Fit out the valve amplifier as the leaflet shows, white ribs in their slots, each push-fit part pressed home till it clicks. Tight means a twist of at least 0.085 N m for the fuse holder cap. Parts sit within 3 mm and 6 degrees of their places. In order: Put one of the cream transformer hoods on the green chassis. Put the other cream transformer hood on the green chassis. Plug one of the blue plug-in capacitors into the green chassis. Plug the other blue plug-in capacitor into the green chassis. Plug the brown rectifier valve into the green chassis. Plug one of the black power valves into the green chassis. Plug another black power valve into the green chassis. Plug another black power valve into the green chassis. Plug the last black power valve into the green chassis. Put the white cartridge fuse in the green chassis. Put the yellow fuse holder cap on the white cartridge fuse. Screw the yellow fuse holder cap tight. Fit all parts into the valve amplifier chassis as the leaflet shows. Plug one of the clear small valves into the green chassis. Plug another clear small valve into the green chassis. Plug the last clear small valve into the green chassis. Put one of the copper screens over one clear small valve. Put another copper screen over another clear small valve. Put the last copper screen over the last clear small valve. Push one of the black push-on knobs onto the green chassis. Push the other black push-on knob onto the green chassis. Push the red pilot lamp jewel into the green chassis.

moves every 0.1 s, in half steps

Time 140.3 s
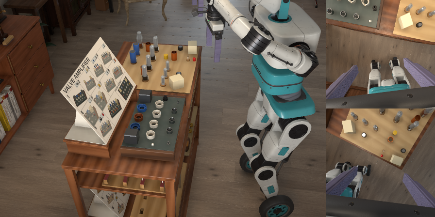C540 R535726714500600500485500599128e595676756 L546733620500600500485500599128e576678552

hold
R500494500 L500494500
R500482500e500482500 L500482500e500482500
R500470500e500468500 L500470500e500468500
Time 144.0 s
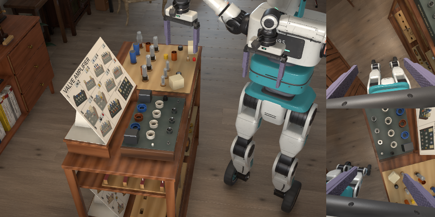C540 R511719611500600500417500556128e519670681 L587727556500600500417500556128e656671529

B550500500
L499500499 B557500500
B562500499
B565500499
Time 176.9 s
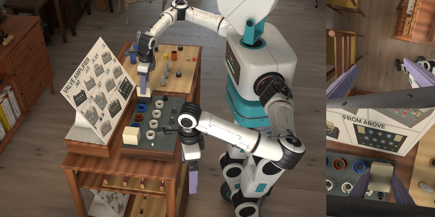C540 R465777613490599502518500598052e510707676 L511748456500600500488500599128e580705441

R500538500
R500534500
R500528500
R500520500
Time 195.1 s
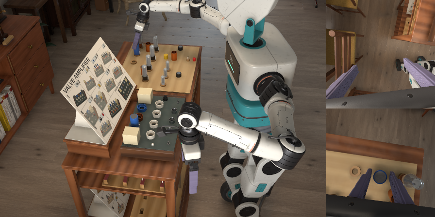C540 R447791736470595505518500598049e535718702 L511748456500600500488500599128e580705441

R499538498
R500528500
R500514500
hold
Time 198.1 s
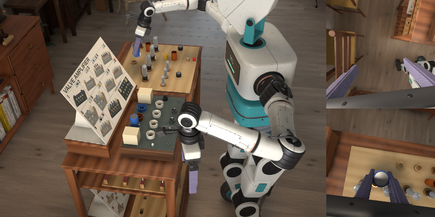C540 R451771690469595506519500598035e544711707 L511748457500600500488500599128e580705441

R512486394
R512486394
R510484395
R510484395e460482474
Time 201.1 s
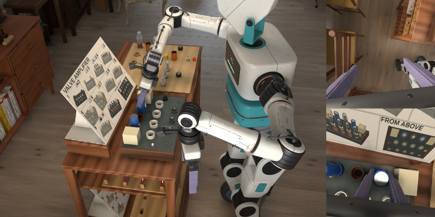C540 R460784596469595506518500598035e504708663 L511748456500600500488500599128e580705441

R501520502
R500528503
R500534503
R498538501
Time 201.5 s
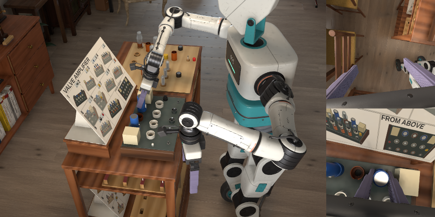C540 R460785596468595506518500598035e504709663 L511748456500600500488500599128e580705441

R500538503
R500538503
hold
hold
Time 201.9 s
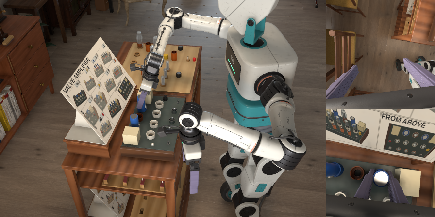C540 R460786596469595506518500598035e503710662 L511748456500600500488500599128e580705441

R500520503
R501508502
R501500502
R501496502
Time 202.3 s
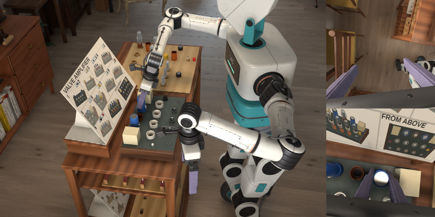C540 R460786596469595506518500598035e503710663 L511748456500600500488500599128e580705441

hold
hold
R501498502500500500511
hold
R501500502
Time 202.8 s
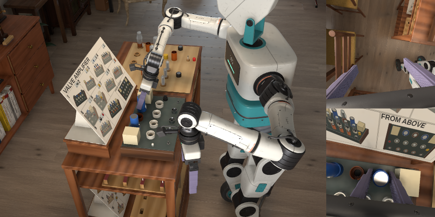C540 R460785596469595506518500598046e504710663 L511748456500600500488500599128e580705441

hold
hold
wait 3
R500480500
R500456500
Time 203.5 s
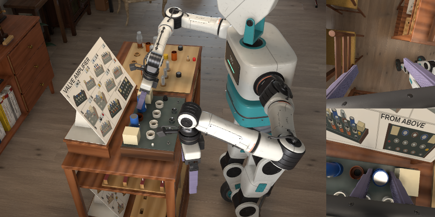C540 R460784596469595506518500598046e504709663 L511748456500600500488500599128e580705441

R500428500e506460501
R501412504
R498404518
R497410538500502500500
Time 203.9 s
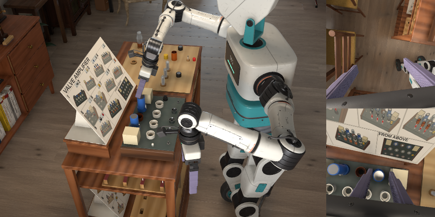C540 R460766598469595506518500598046e506701665 L511748456500600500488500599128e580705441

R494428565500504500500
R493448585500506500500
R493472598501508502500e541494569
R493492605501508502500e545500568
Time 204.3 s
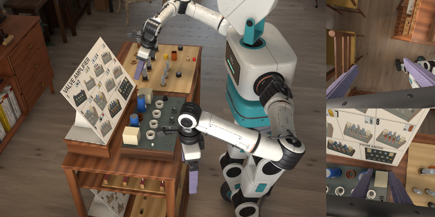C540 R459754615469595506522501597046e513697677 L511748456500600500488500599128e580705441

R492504608501508502500
R491510606501508502500
R493512605503508500500
R494512607503508500508
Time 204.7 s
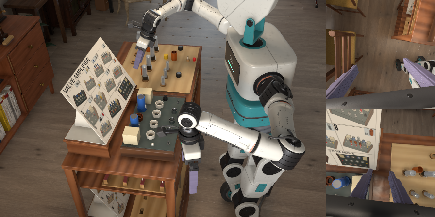C540 R458755635468594508527501596046e524701692 L511748456500600500488500599128e580705441

R494510607501508502500
R491510606502508503500e553516544
R491512606502508503500e551512538
R493512605501508502500
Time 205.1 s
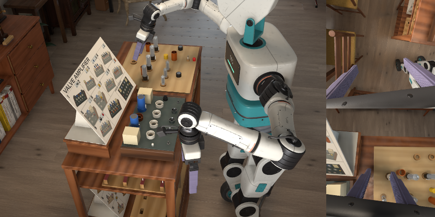C540 R456758661467594511533500594054e535705701 L511748456500600500488500599128e580705441

R494512607501508502500
R492510608501508502500
R491510606502508503500
R493510605502508503500
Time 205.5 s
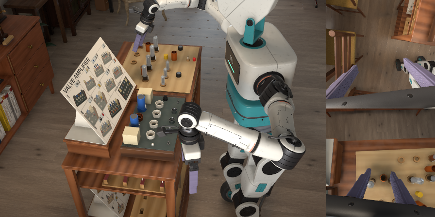C540 R454761685466593513538501592054e544709707 L511748456500600500488500599128e580705441

R494512607501510502500
R494510607501510502500
R493510605502508503500
R493510605504508502500
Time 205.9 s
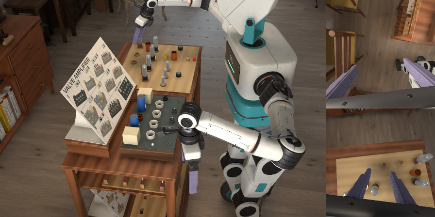C540 R453763708466593516544501590054e549712709 L511748456500600500488500599128e580705441

R492510608504508502500
R493512605501508502500
R493512605501508502500e492494496 Le498500501
R493512605502508503500
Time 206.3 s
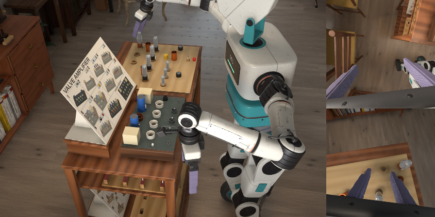C540 R452766731467592519549500587054e548712709 L511748456500600500488500599128e580705441

R493510605502506503500
R492514601501506502500
R492520586503506500500
R493526566504506502500
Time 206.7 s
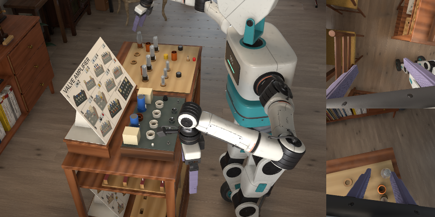C540 R451769752466592521553500585054e540711705 L511748456500600500488500599128e580705441

R496528539
R498524518
R497514507
hold
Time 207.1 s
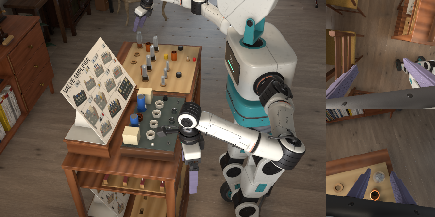C540 R450774758466591522555500584054e536713703 L511748456500600500488500599128e580705441

hold
hold
R502526499
R502552499
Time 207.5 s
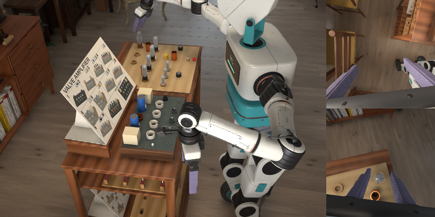C540 R450776758466591523555500584054e537714703 L511748456500600500488500599128e580705441

R500560500
R500554500
R500546500
R500540500
